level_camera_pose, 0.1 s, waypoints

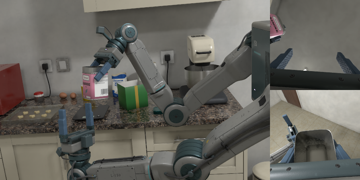R -172 232 1124, -62 62 -48, -58 4 81, 73. L -209 300 955, 2 -99 15, -50 -14 -85, 110. Camera 560, -2 25 97, 100 8 0
R457558531438562452442504581073 L448575489502401515450486415110

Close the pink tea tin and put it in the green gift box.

R456550513447560440428505569063 L448575489503401515450485414110
